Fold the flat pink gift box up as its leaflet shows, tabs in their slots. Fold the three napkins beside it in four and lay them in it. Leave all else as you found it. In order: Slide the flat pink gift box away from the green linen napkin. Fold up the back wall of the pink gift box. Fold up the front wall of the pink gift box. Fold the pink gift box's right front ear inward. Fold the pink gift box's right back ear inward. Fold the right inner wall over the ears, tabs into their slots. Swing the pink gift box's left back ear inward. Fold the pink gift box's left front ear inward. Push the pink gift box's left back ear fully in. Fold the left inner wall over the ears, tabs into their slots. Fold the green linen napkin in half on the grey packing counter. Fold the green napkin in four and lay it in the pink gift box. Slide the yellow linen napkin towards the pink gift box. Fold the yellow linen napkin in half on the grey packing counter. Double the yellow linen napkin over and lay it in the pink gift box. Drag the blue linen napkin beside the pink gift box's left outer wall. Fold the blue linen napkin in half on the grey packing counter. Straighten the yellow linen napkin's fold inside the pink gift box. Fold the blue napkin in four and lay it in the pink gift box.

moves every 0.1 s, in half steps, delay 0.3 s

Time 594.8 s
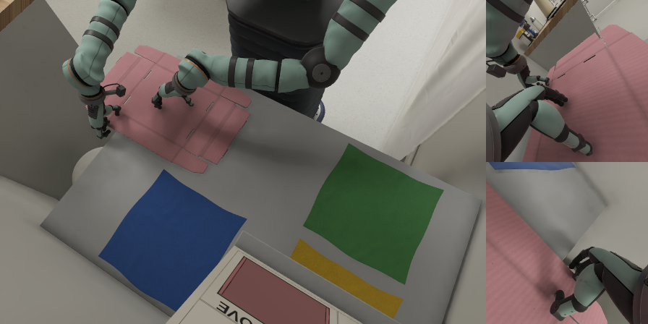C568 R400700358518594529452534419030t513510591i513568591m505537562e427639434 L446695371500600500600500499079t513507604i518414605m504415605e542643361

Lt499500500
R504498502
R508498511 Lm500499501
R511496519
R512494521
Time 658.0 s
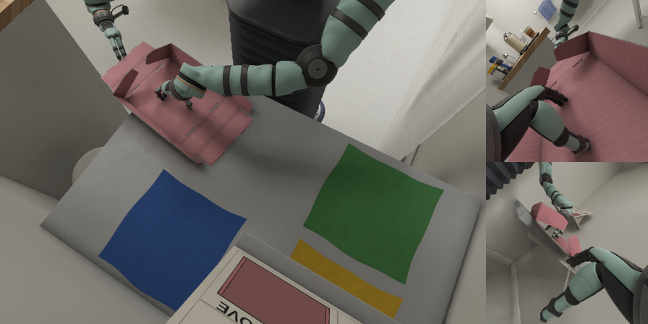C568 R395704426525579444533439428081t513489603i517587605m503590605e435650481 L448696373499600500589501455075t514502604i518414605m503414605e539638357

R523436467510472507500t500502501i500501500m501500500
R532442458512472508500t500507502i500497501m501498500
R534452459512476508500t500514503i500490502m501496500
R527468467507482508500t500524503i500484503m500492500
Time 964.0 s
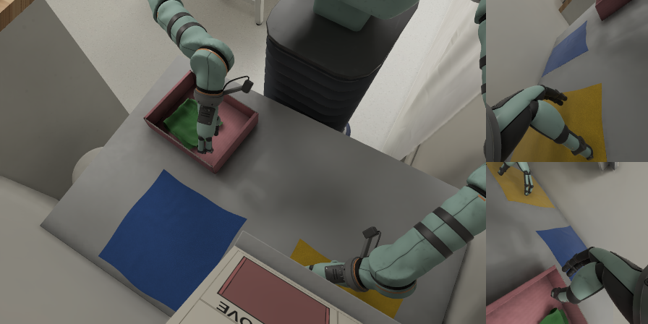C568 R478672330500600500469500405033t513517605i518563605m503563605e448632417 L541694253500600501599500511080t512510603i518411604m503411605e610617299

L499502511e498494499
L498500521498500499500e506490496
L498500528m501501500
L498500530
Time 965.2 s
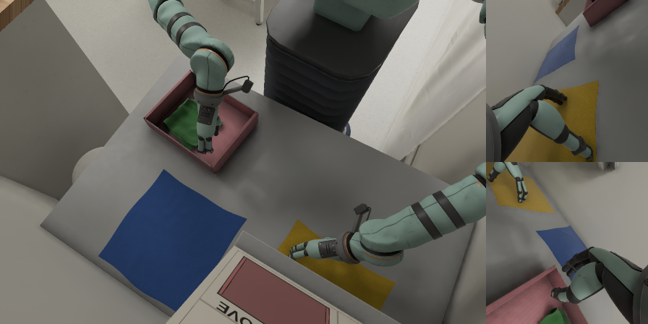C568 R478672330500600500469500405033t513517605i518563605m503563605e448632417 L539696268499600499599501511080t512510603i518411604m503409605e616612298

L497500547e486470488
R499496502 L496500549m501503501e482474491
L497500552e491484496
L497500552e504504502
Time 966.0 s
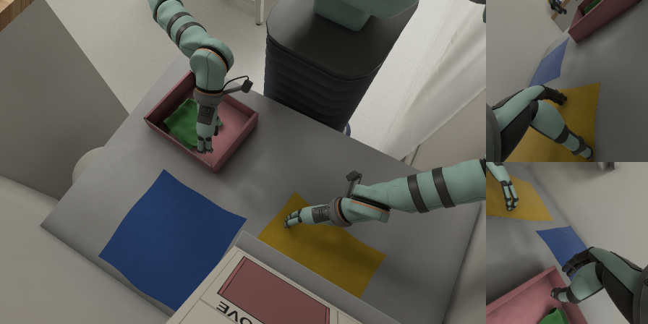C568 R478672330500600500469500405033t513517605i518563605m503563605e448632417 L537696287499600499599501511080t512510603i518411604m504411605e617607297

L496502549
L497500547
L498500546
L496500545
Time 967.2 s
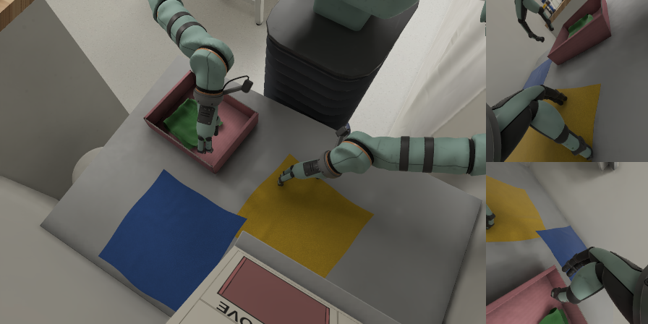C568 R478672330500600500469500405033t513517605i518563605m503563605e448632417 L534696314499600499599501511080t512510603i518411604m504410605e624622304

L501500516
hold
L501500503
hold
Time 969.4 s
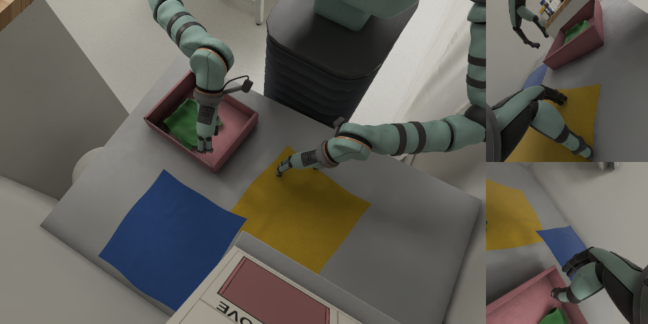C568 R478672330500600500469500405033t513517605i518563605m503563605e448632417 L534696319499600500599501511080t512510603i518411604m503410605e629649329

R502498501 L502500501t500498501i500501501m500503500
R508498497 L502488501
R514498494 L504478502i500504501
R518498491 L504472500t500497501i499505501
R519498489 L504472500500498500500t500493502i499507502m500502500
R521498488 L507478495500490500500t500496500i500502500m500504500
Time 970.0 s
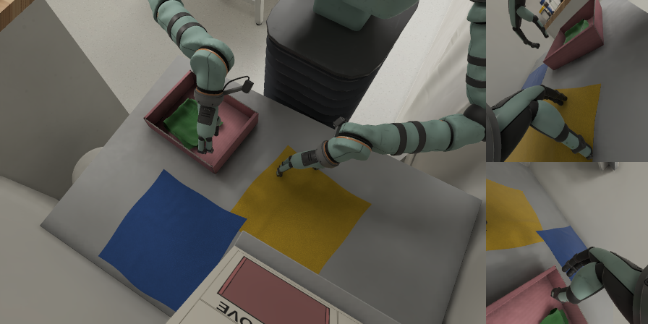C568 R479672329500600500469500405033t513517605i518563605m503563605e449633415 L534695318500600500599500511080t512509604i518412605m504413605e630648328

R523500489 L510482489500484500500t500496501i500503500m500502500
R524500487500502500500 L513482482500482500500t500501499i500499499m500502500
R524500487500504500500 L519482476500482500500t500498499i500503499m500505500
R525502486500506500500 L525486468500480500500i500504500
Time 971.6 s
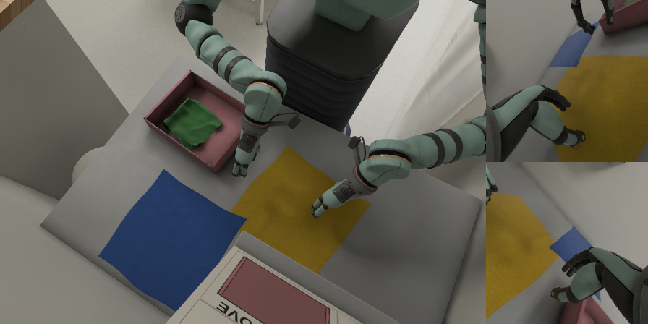C568 R502680315500600500446500416034t513517605i518563605m503563605e472642395 L549686290500600500581500559049t513491604i517431605m504429605e637644327

R517516493500502500500 L506500465498482499500t500496500m500502500
R514516494 L510500471497484501500t500499500m500502500
R512518493 L509502478499486502500t500499500
R512518495 L511506483500490500500t500495499i500504499m500503499
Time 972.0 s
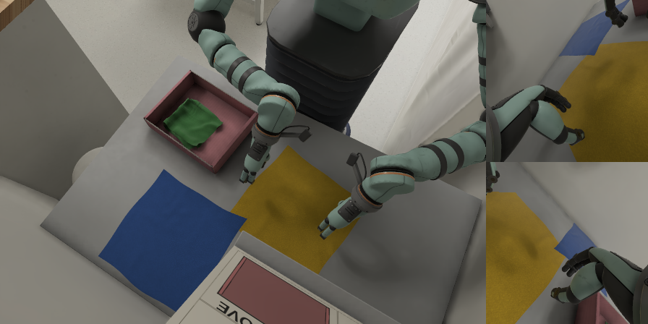C568 R506684312500600500440500420034t513517605i518563605m503563605e478643392 L550686279500600500571499570041t513487604i517434605m504433605e634644325

R511516496 L511510487t500499500i500502500m500502500
R508514497e504494491 L509516491498498499500t500497500i500503500
R505512498 L507518495t501491499i500506500m500503500
R503506499 L504510497t500498500i500501500m500501500
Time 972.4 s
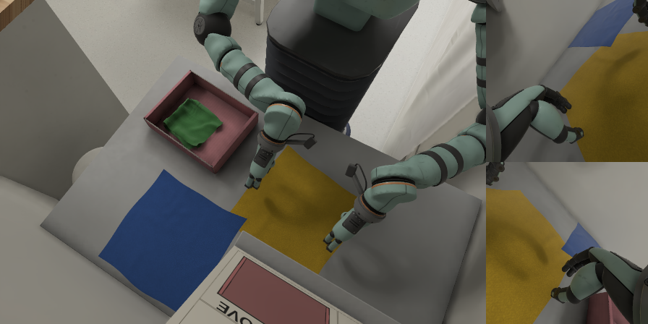C568 R509689310500600500440500420034t513517605i518563605m503563605e481643391 L553688274500600500565500576035t513484604i517437605m504435605e634644325

Lt500502500i500498500m500501500
hold
hold
hold
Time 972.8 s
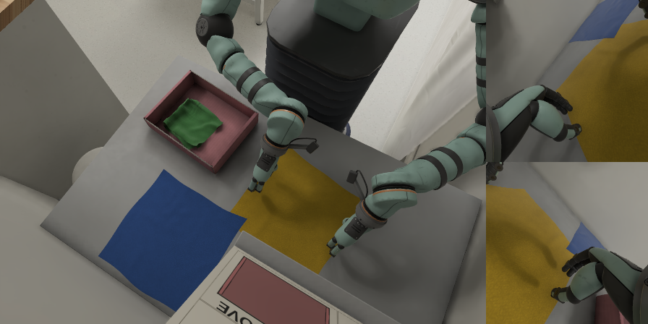C568 R510692309500600500440500420034t513517605i518563605m503563605e481642390 L554691272500600500564500577028t513480604i517440605m504437605e634645326

hold
L498496504
L496496505
hold
hold
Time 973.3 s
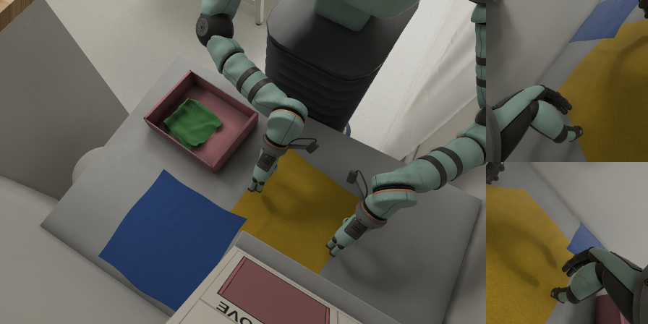C568 R510692309500600500440500420034t513517605i518563605m503563605e481642390 L554691273500600500564500577033t513483604i517437605m504437605e634645326

R497506505 L499506502
R495514506 L499514502
R496516505 L501516503
R498512504 L500512504
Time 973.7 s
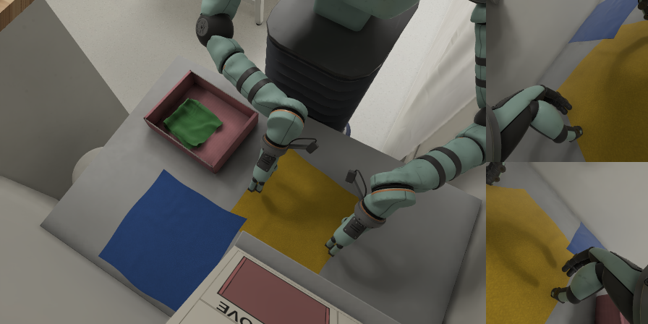C568 R510692309500600500440500420034t513517605i518563605m503563605e481643390 L553692273500600500564500577033t513483604i517437605m504437605e633645326

R501508503 L499508502
R501506503 L499504502
hold
L501500503
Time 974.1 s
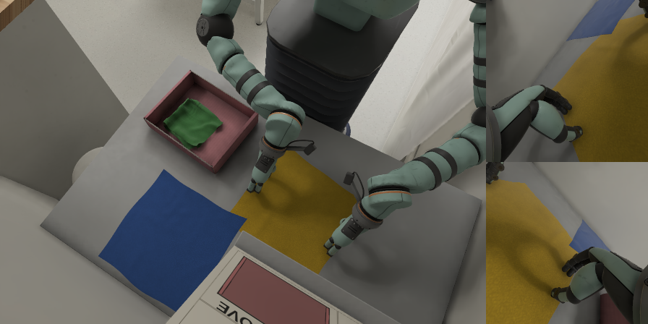C568 R510696310500600500440500420034t513517605i518562605m503563605e482643391 L553696273500600500564500577033t513483604i517437605m504437605e633646327

Rt500501500i500498500m500498500 Lt500498500i500502500m499502500
Rt500507499i500496500m500499500 Lt500495500i500503500
Rt501513497i500492498m500497499 Lt501489498i500507499m500504499
Rt501518496i500490498m500495499 Lt501484497i500510498m500505499
Rt501511497 Li500509498m500505499
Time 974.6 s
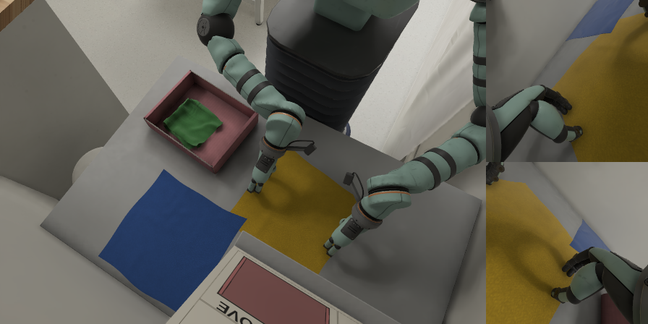C568 R510696310500600500440500420033t513517605i518562605m504562605e482643391 L553696273500600499564500577032t513483604i517438605m504438605e633646327

Rt500503500i500498500 Lt500495499i500504499
Ri500499501 Li500501500m500502500
Rt499497502i500501501m500500501 Lt499503501i500499501m500501501
Rt500503500i500497500m500498501 Lt500499500i500502500m500502500
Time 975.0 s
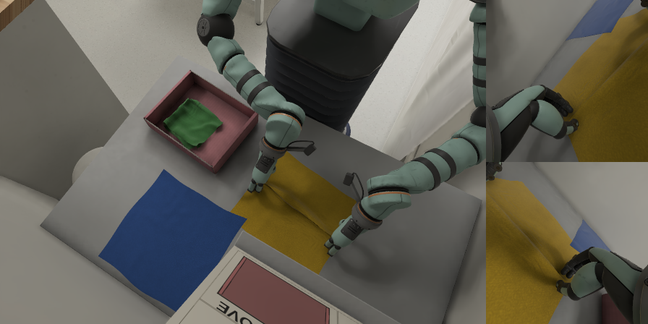C568 R510696310500600500440500420010t514532601i517553604m504557604e482643391 L553696273500600500564500577010t514468602i517448603m503444604e633646327

Rt500505499i500496499m500496500 Lt500497500i500503500m500502500
Rt501509497i500493498m500495499 Lt501493498i500506499m500504500
Rt501508497m500496499 Lt501492498i500506499m500504500
Rt501507498i500495499m500497500 Lt500493498i500505499m500504500
Rm500497500 Li500504499m500503500
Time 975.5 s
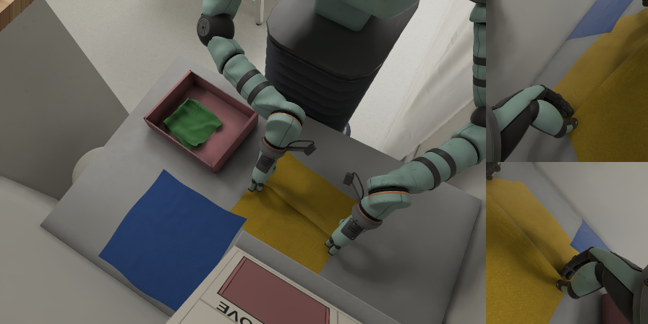C568 R510696310500600500440500420006t513534602i517550604m504554604e482643391 L553696273500600500564500577006t514467602i517450604m503447604e633646327

Rt500506498 Lt500495498i500505498m500503499
Rt500507497i499494498m500496499 Lt500495498m500503499
hold
R498500504 Li500504499
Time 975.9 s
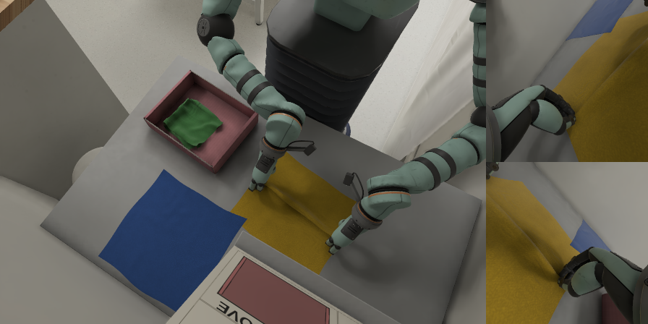C568 R510696310500600500440500420001t514537602i518548604m504552604e482643391 L553696273500600500564500577000t514462601i517454603m503451604e633646327

Ri500494498 Lt501496499m500501500
Lt501495499
Rm500497499 Li499506498m500501500
Lm500502500
Rt500508497 Lt502494498
Li500507498
Lm500502500
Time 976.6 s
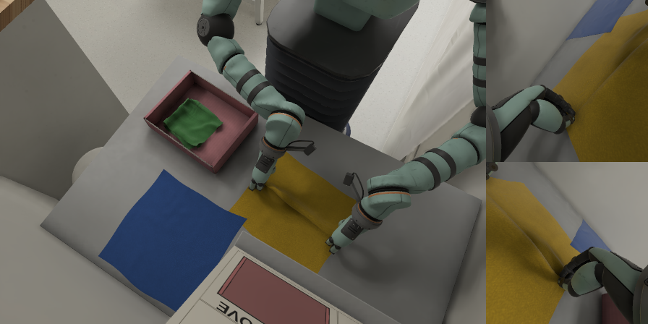C568 R510696310500600500440500420000t514536602i517548604m503550604e482643391 L553696273500600500564500577000t513461601i517454604m503455603e633646327

L499496502t502493497e488516514
Li499507497e476536535
Li499508497m500502499e465544545
Le457544550
Le451540550
Lt502492497e464526533
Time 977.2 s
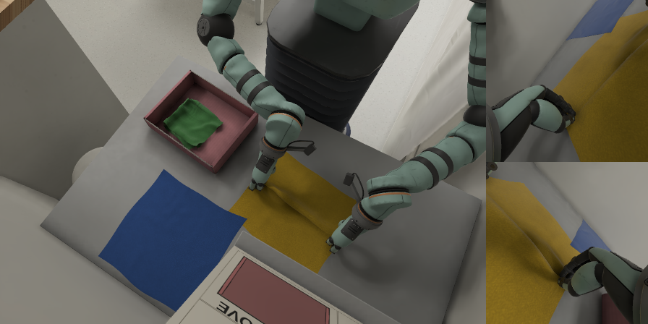C568 R510696310500600500440500420000t514537602i517548604m503551604e482643391 L553696273500600500564500576000t513461601i518455604m503455604e628653334

L499498502
hold
Lm501502499
hold
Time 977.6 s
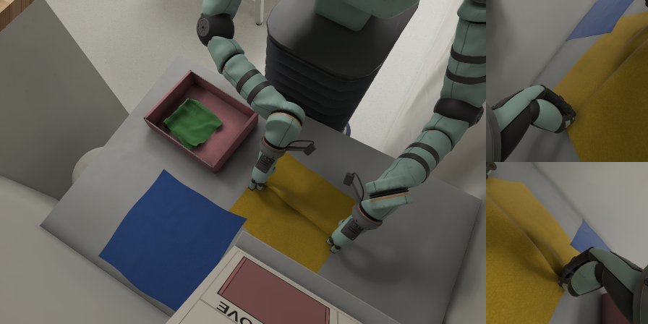C568 R510696310500600500440500420000t514537602i517548604m503551604e482643391 L553696273500600500564500576000t512461601i518455604m503456603e621658341

hold
R499494502 L499492502
R499486502 L499484502
R499478502i500494498m500497499 L499476502
R499474502 L501474503
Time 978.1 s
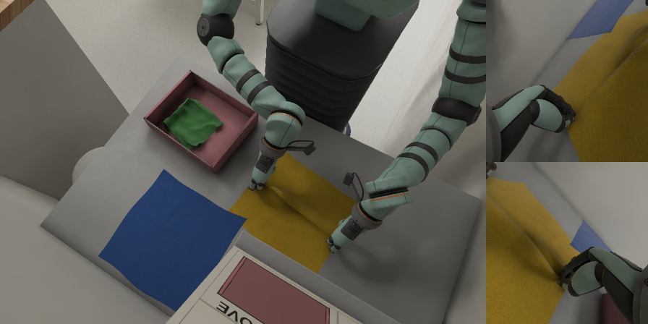C568 R510696310500600500440500420000t514537602i517548604m503550604e482643391 L553696273500600500564500577000t512460602i518455604m504456603e622658341

R500472504i500494498 L500472504501500498500t500506503i500499501m499498502
R500470504501500498500t501506498m500499500 L498470504504500497500t500503503i500502501m499502502
R498470504504500497500t500492504i500504502m500502502 L498470504i500503500
R500470504504500497500t500495504i500500502m500499502e495490493 L500470504504500497500t501499500m500501500
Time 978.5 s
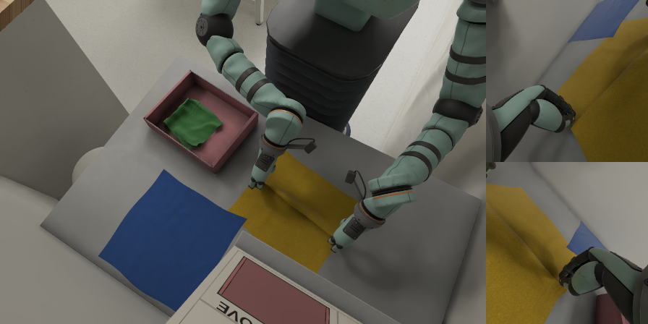C568 R510691310500600500440500420000t513539601i518546603m503547603e481643391 L553691273501600500564500577000t512461602i518454605m504455604e622658340

R500472504504500497500t500497503m500498502 L500470504t502490496i499508497m501504498
R500480504t500502500i500496500m500496500 L498478504t501494498i499505499m500502499
R500490504t500503500i500494500m500495500 L500490504501500498500t501496499i500504499
Rt501505499i500497499m500499500
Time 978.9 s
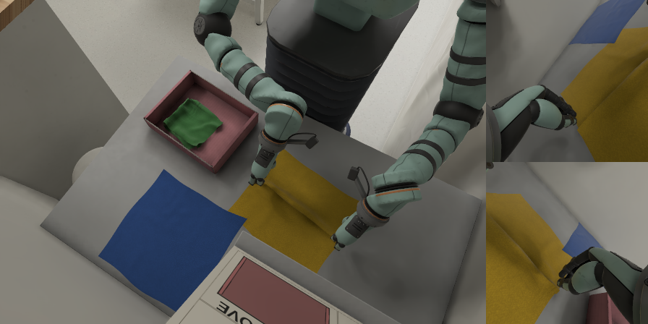C568 R510685310502600503440504420000t512534605i518548606m503547605e480642390 L553685273502600503564497577000t512463604i518456605m503457605e621657338

Rt501511496i499493497m500497499 L499496502
Rt502513495i499491496m500496498
Rt501504499i500497499m500498500
Rt502502499i500499499
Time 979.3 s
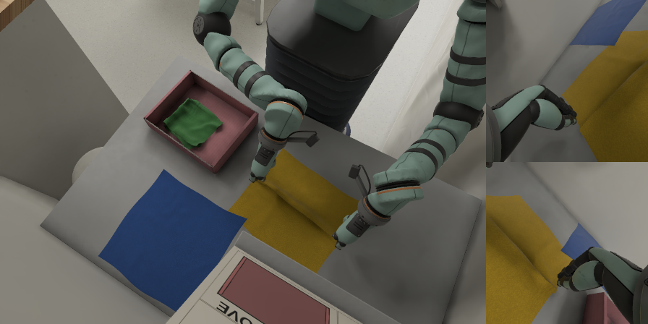C568 R510684311503600503440504420000t512537604i518543606m503544605e480642390 L553684273503600503564496577000t512464604i518457606m503458605e621657337

Rt501502499i500501500 Li499503499
Rt501502499
Rt501503499i501500500
Rt501504499 Li500503499
Lt501497499
Rt501503499
Ri500501500
hold
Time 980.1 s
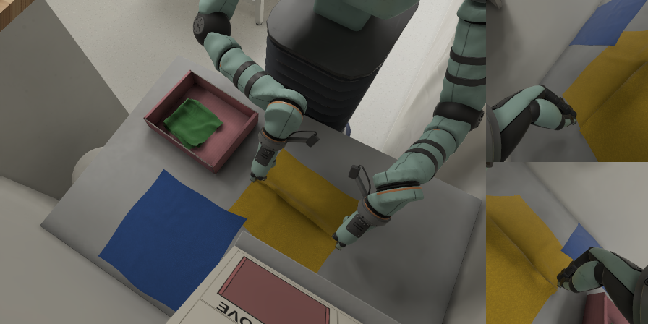C568 R510684310503600503440504420000t512536604i519542606m503542605e480642390 L553684273503600503564496577000t512463604i518456606m503458605e621656337

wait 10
Lt501496499
hold
hold
Lt501497499
hold
hold
hold
hold
hold
hold
hold
hold
hold
Lt501496499
hold
hold
Lt501497499
hold
hold
Rt501504499
hold
hold
Rt501503499
hold
hold
Ri500500499
hold
hold
hold
hold
hold
hold
hold
R501500503t500501500i500503501m500501500 L499498502t500499499i500501499m500499500
R501502503t500491501i501512502m500510501 L499502502t500509501i500492501m500490501
R501504503t500479500i501523502m500517501 L500504504499500502500t500521501i501480501m500479502
R501506503497500501500t501476500i500523500m500519500 L500506504497500501500t500524500i500477500m501480500
R501508503i499518499m500514499 L500506504497500501500t501518499i499484499m501486499
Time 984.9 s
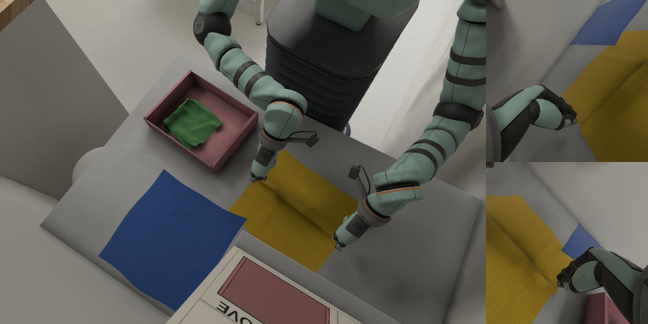C568 R510685310502600503440504420000t512534605i519545606m503545606e480642390 L553684273503600503564496577000t512465604i518455606m503455605e621657337

R501508503499500502500i499509497m500510499 L501508503m500492499
R501508503499500502500 L499508502499500502500
R501508503497500501500t500499500i500501499 L498508504
R501508503 L500508504497500501500m500499500
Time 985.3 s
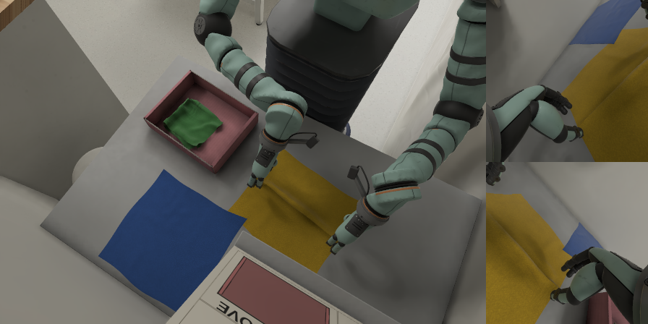C568 R510687310502600502440503420041t512511605i518567607m503564605e481642390 L554687274502600502564497577041t513488604i518433606m504435605e621657338

R499508502499500502500 L500508504
R501506503 L500508504499500502500
R501506503497500501500 L499506502499500502500
R502506501 L499504502
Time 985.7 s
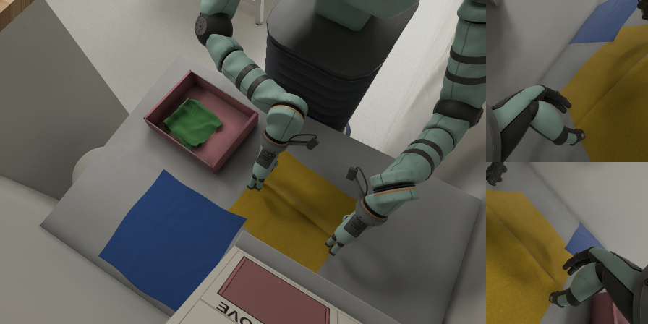C568 R510690310501600501440501420044t512510605i518568606m503567605e481643391 L553689274501600501564499577044t513489604i518433606m503433606e622658340

R499504502 L498504504
R499508502 L501510503
R501514503 L501514503
R501516503 L499514502
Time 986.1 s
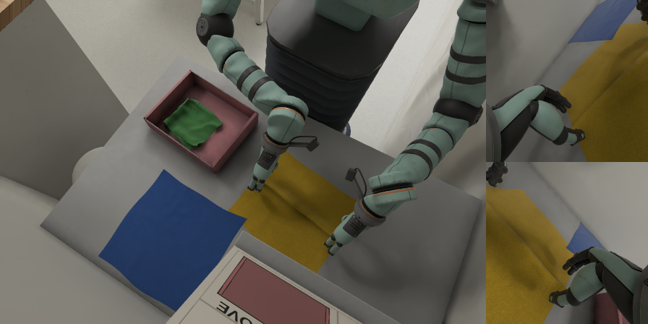C568 R511691310500600500440500420044t512510605i518568606m503567605e482643391 L553691274500600501564499577044t513489604i518433606m503433606e622658340

R501514503 L499512502
R498510504 L499508502497500501500
R498506504 L501506503
L501502503500500500500
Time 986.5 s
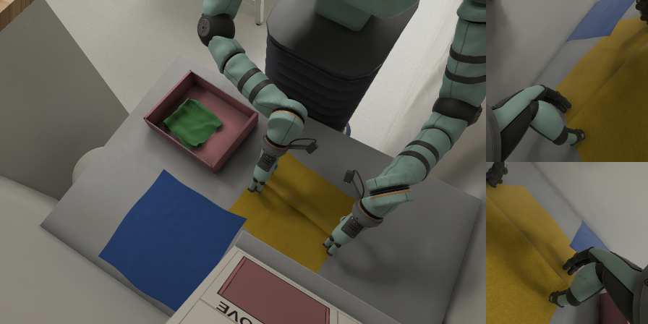C568 R511695310500600500440500420044t512510605i518568606m503567605e482644391 L553695274500600501564499577044t513489604i518433606m503433606e622658341

Rt500501500i499500500
R499502502m501501500
Rt500503500i499498500m500498501 Lt500498500i500502500m500502500
Rt501510499i500494499m500497500 Lt500491499i500506499m500503499
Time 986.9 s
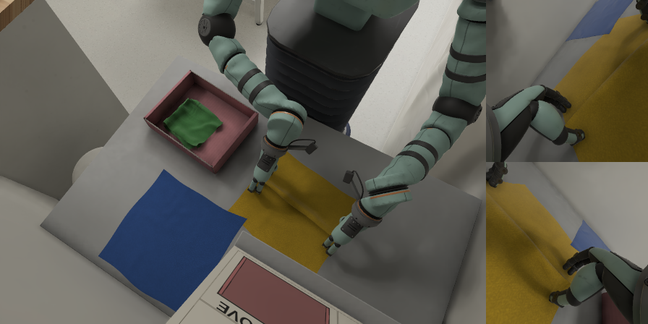C568 R511696310500600500440500420044t512511605i518568606m503567605e482644391 L553696274500600500564500577044t513489604i518433606m503432605e622658341

Rt502520496i500487498m500494499 Lt501482497i500511498m500506499
Rt502525494i500484497m500491498 Lt501478495i500515497m500508498
Rt501516496i500489498m500492499 Lt501484497m500507499
Rt499488503i500507502m500502502 Lt500494499i500506499
Ri500512502m500506502 Lt500502502i500501501m500502501
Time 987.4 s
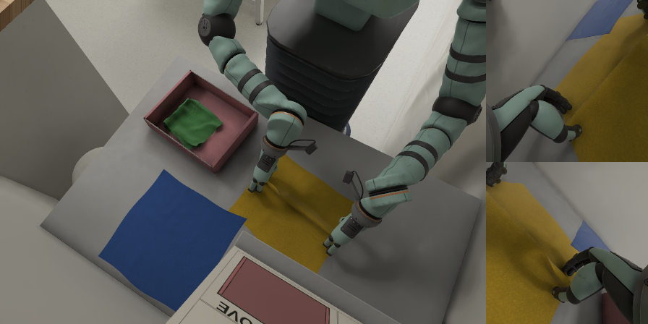C568 R510696310500600500440500420019t514528602i518556604m503561604e483644391 L553696274500600500564500577021t514474602i518443604m503438604e622658341

Rt499484503i500512502m500507502 Lt499506502i500498501
Rt499492501i500508501m500506502 Lt499506502i500498501m500501501
Rt500494500m500504501 Lt499505502m500501501
R499498502i501504500 Li500499501
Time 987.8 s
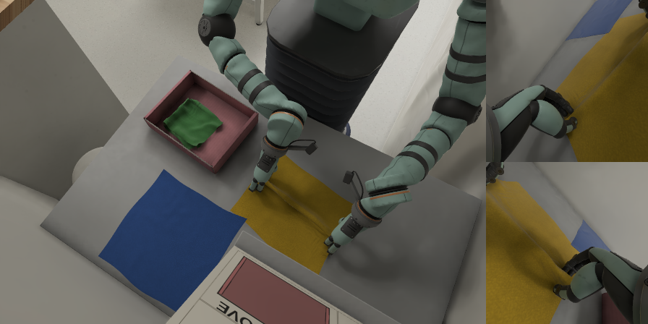C568 R511696310500600500440500420030t513519604i517562605m503562605e482644391 L553696274500600500564500577012t514470602i518447604m503443604e622658341

Rt500497500m500503501
Rt500499500i500501500 Lm500501500
Rt500501500i500497500 Lt500501500i500501500
Rt500502500m500501501
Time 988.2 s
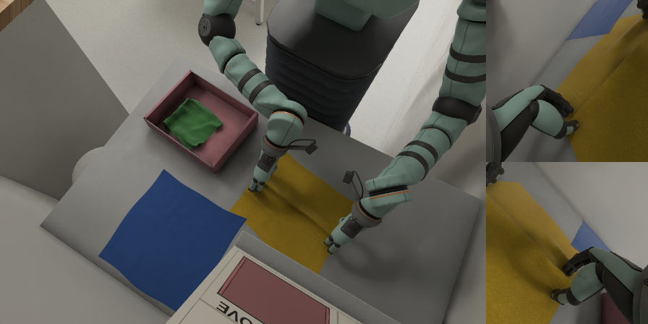C568 R511696310500600500440500420039t513514604i518566605m503565605e483644391 L553696274500600500564500577015t513473603i518446605m503444605e622658341

hold
Lt500502501
Rt500499500i500501500m500502500 Li500499500
R499500502 Lt500503501
R499504502t500501500i500499500m500499500 L501502503
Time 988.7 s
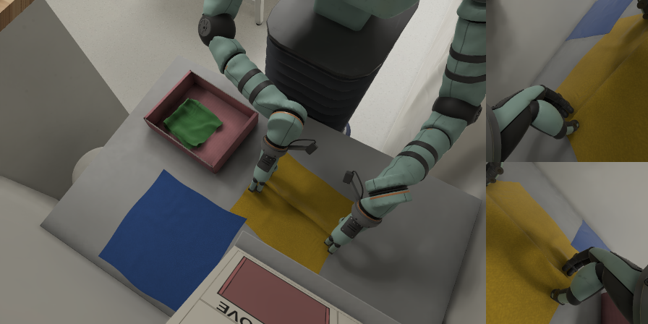C568 R511696310500600500440500420037t513515604i518564605m503565605e483644391 L553696274500600500564500577015t513473603i518446605m503445605e622658341

Rt500505500i500496500m500498500 Lt499504501i500499501m500500501
Rt501513498i499492499m500496499
Rt501520495i499487497m500493498 Lt499505501
Rt501516496m500493499 Lt500505501i500498500
Ri500493499m500494500 Lt500506501
Rt500501500i500498500 Lm500499500
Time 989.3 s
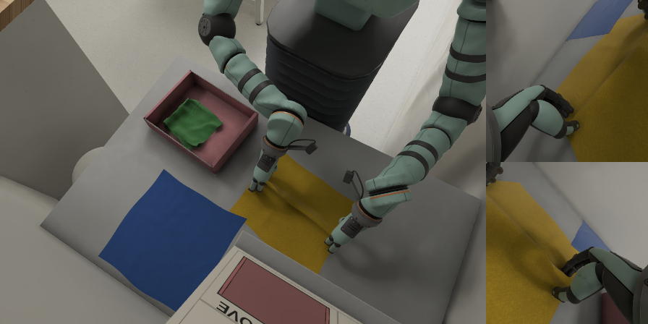C568 R510696310500600500440500420020t513526603i517557604m504560604e483644391 L553696274500600500564500577016t513474604i518446605m503445605e622658341

Rt500498502i500500501 Lt499506501
Lt499506501
Rt500501500i500498500m500499500 Lm500498501
Rm500498501 Lt500505502m500500501
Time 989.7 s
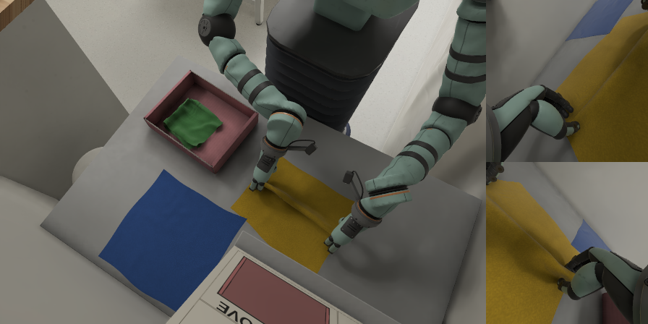C568 R510696310500600500440500420008t514532602i517550603m504554604e483644391 L553696274500600500564500577018t513475604i518445605m503445605e622658341

Rt501509497i500494499m500495500 Lt500501500i500501500
Rt501511496i500493498m500495499 Lt501489497i500507498m500504499
Rt500508497 Lt502479492i499514495m500507497
Rt500504499i500496499m500498500 Lt503477491i499515495m500508497
Rt499501501i500498500m500500501 Lt502485494i500509497
Rt499500501i500499500 Lt501489495
